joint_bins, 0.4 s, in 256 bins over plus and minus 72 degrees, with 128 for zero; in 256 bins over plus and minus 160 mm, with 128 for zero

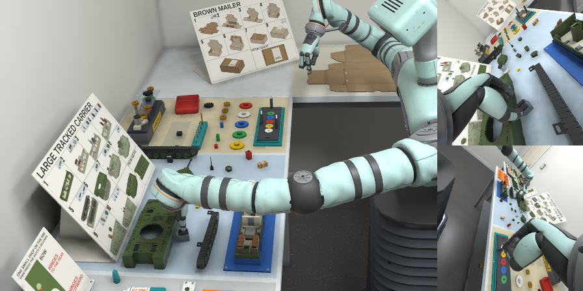R joints 14 78 37 120 149 -113 17, 387 -351 201, 0 0 -100, 54 84 0, 0, tips 18 37 68, 15 40 104, 5 36 62. L joints 89 47 -62 38 143 -88 -43, 693 241 57, 0 0 -100, -30 95 0, 30, tips 12 -18 104, 17 -60 105, 3 -61 105. Torso joints 149. Base. Camera 367 1271 919, 17 -84 -52, -98 -15 -9

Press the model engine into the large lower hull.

128 128 128 128 128 128 128 0 128 128 128 128 128 128 128 128 128 126 128 128 129 127 130 127 95 128 128 128 128 128 128 128 128 128 128 128 128 128
